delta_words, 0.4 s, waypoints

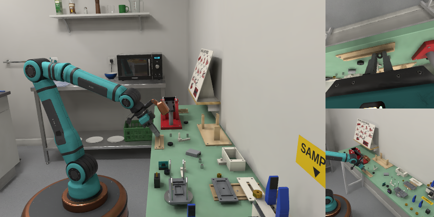R -41 459 1204, 56 83 0, -1 0 100, 17. Camera 490, -1 26 96, 100 3 0

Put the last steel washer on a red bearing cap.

R right 13 up 76 away 39 tipaway 7 cw 7 tipleft 4 close 17
